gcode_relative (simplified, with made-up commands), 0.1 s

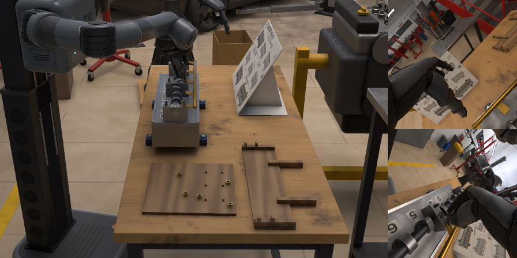R 454 71 195, 14 18 -97, -55 83 8, 1, tips 19 40 122, 24 57 124, 6 57 124, -13 41 67. L 535 238 318, 1 0 -100, -100 0 -1, 70, tips 17 13 122, 29 -105 124, 6 -43 74, -13 -40 66. Base. Camera 928 -1640 865, -22 87 -45, 97 24 0

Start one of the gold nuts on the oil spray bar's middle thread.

T1 G91 G1 X-0.5 Y-0.1 Z-0.3 A-0.4 B0.0 C-5.3 S18.8
T2 G91 G1 X0.0 Y0.0 Z0.0 A0.0 B0.0 C0.0 S70.4
